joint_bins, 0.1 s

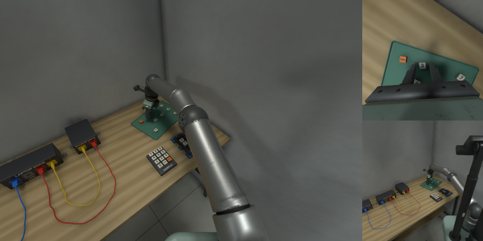R joints -14 73 32 35 -20 67 -48, 723 343 35, 6 25 -97, 97 -23 0, 36. Torso joints 469. Base. Head 0 45. Camera 14 150 683, 71 0 -71, 1 -100 0

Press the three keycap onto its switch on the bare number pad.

128 129 128 128 128 127 128 84 128 128 128 128 128 128
